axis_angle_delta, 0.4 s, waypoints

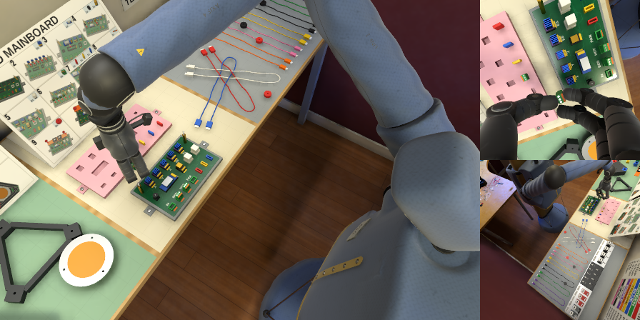R 698 115 825, -1 0 -100, -91 41 1, 1, tips 0 -14 158, 15 13 161, -15 6 158. Base. Camera 233 352 1618, 27 -44 -85, -83 -56 3

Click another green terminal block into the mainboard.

position: -9.2 1.0 -1.0; rotation: 0.27 0.79 0.55 1.1; gripper: 0.0; thumb: 0.0 0.5 -0.3; index: 0.0 -0.7 -0.3; middle: 0.0 0.0 0.0
base: 0.0 0.0 0.0
